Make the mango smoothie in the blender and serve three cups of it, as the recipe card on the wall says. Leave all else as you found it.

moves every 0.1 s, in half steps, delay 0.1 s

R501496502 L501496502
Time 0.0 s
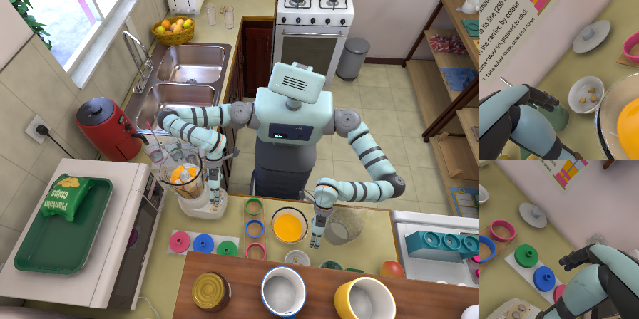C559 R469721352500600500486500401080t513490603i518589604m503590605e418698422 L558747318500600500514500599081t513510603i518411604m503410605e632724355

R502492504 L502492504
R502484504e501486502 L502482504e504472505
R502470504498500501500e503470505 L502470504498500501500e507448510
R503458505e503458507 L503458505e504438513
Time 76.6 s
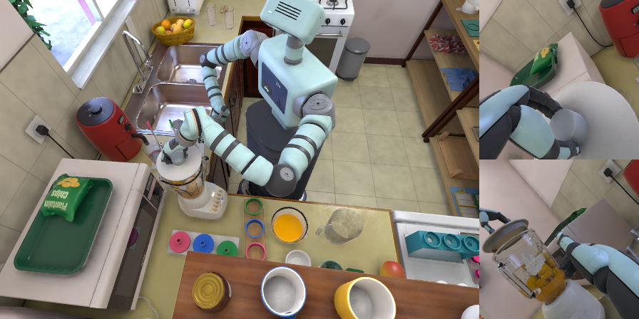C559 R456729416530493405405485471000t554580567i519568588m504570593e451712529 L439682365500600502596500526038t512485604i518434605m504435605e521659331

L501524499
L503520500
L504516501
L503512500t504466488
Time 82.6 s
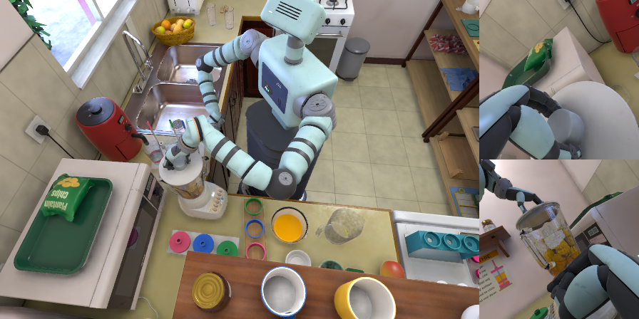C559 R463739409556508417423468445000t517537568i515539604m506536563e446710521 L438691365500600502597500526045t511489604i517431605m502433605e521665330

R548532449523460545500 L504458501t502514500i501489500m501489501
R548524446527466549500 L506448500t501508500i501494500m501493500
R546518442530472552500 L506446500t500502500i501500500m501498500
R542512440529482551500 L504456501
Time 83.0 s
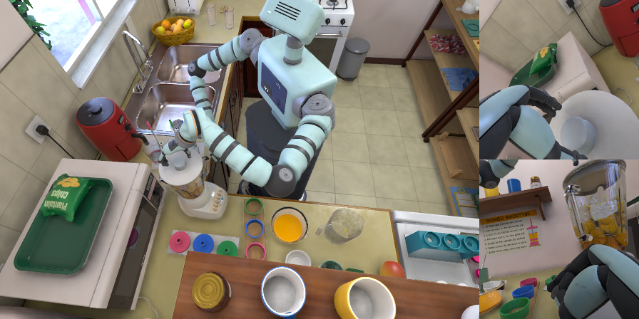C559 R474747397567544440456459420000t517537568i515539604m506536563e440703504 L438682365499600502597500526067t513501604i518421605m503422605e521660331

R538506442526486548500 L503470503i500501500
R532500445524490549500e568604477 L501482504
R520500438526500554500 L501490504
R507500428524510558500
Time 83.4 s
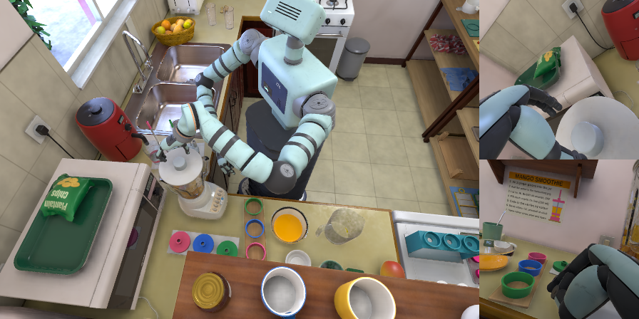C559 R481750386554573457478463410000t517537568i515539604m506536563e447715496 L438677365499600502597500526065t513500604i518423605m504422605e521656332

R501498422521514561500 L501498499
R494496418516520561500e539498398
R484494417510524561500
R480494424506524557500
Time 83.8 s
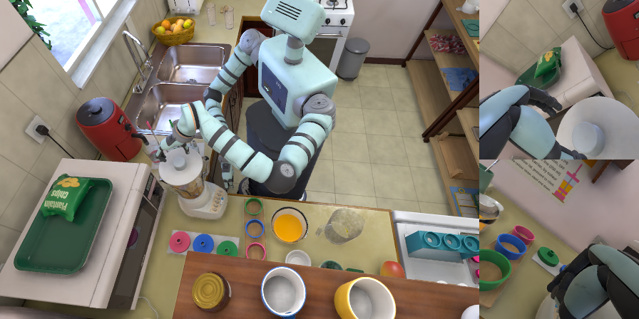C559 R479751366506595468483470406000t517537568i515539604m506536563e457721476 L438676365499600502597500526065t512500604i518423605m504422605e520656332

R477496435503524548500e541480419
R479498448500520540500e524468433
R484498468497512528500e514472455
R490496484499506516500e508482475
